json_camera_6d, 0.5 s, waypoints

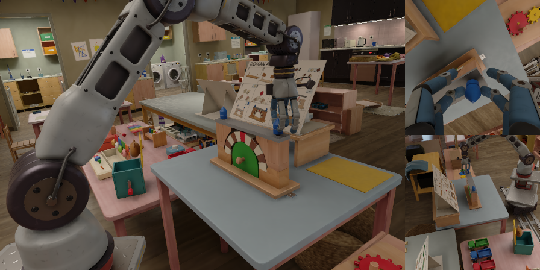R 254 -28 822, 9 95 31, 1 31 -95, 53, tips 19 -35 147, 18 34 147, -18 21 142, -18 -21 142. Base. Camera 472, -9 -95 -31
{"arm": {"position": [0.254, -0.028, 0.822], "rotation": [0.996, -0.092, -0.023, 0.006, 0.309, -0.951], "gripper": 0.053, "thumb": [0.019, -0.035, 0.147], "index": [0.018, 0.034, 0.147], "middle": [-0.018, 0.021, 0.142], "ring": [-0.018, -0.021, 0.142]}, "base": [0.000, 0.000, 0.000]}

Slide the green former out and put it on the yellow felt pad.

{"arm": {"position": [0.237, -0.073, 0.812], "rotation": [0.975, -0.221, -0.025, 0.073, 0.422, -0.904], "gripper": 0.053, "thumb": [0.019, -0.035, 0.147], "index": [0.018, 0.034, 0.147], "middle": [-0.018, 0.035, 0.146], "ring": [-0.018, -0.035, 0.146]}, "base": [0.000, 0.000, 0.000]}
